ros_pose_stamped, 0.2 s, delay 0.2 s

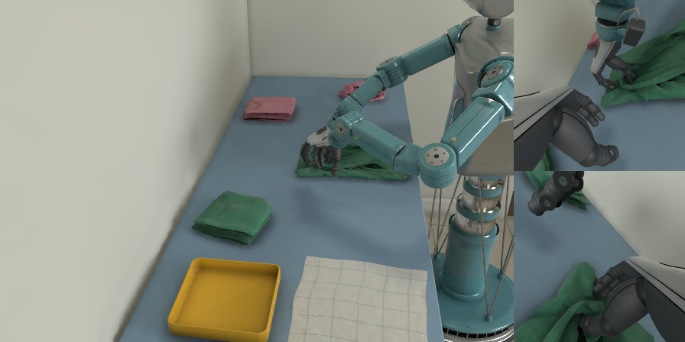R 574 44 32, 0 0 -100, 99 15 0, 43, tips 15 17 125, 21 76 125, 4 76 125. L 529 198 102, -1 0 -100, -71 70 0, 45, tips 15 -17 124, 21 -77 125, 4 -77 125. Base. Camera 452 1650 966, 18 -84 -52, -98 -18 -4
right_pose: {position: {x: 0.5735, y: 0.0445, z: 0.0320}, orientation: {x: -0.652, y: -0.758, z: 0.001, w: 0.000}}
right_gripper: {position: 0.0434}
right_thumb: {thumb_x: 0.0151, thumb_y: 0.0175, thumb_z: 0.1245}
right_index: {index_x: 0.0210, index_y: 0.0759, index_z: 0.1254}
right_middle: {middle_x: 0.0041, middle_y: 0.0759, middle_z: 0.1251}
left_pose: {position: {x: 0.5295, y: 0.1984, z: 0.1020}, orientation: {x: 0.387, y: -0.922, z: -0.002, w: 0.002}}
left_gripper: {position: 0.0448}
left_thumb: {thumb_x: 0.0150, thumb_y: -0.0172, thumb_z: 0.1243}
left_index: {index_x: 0.0209, index_y: -0.0768, index_z: 0.1255}
left_middle: {middle_x: 0.0041, middle_y: -0.0771, middle_z: 0.1254}
base: {forward: 0.0000, left: 0.0000, turn_left: 0.000}

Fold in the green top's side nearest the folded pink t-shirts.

right_pose: {position: {x: 0.5739, y: 0.0404, z: 0.0508}, orientation: {x: -0.647, y: -0.762, z: 0.001, w: 0.000}}
right_gripper: {position: 0.0439}
right_thumb: {thumb_x: 0.0151, thumb_y: 0.0177, thumb_z: 0.1245}
right_index: {index_x: 0.0207, index_y: 0.0767, index_z: 0.1255}
right_middle: {middle_x: 0.0041, middle_y: 0.0760, middle_z: 0.1251}
left_pose: {position: {x: 0.5292, y: 0.1931, z: 0.1047}, orientation: {x: 0.398, y: -0.917, z: -0.002, w: 0.002}}
left_gripper: {position: 0.0446}
left_thumb: {thumb_x: 0.0151, thumb_y: -0.0170, thumb_z: 0.1243}
left_index: {index_x: 0.0209, index_y: -0.0769, index_z: 0.1254}
left_middle: {middle_x: 0.0042, middle_y: -0.0773, middle_z: 0.1254}
